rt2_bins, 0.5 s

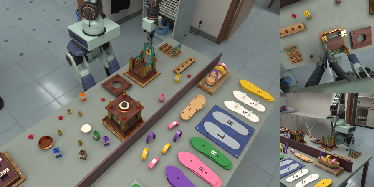R 386 134 987, 0 0 -100, 0 -100 0, 3. Base. Camera 1030 -713 1746, -41 52 -75, 73 68 6

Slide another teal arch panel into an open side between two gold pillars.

0 128 128 123 128 128 128 255 128 128 128
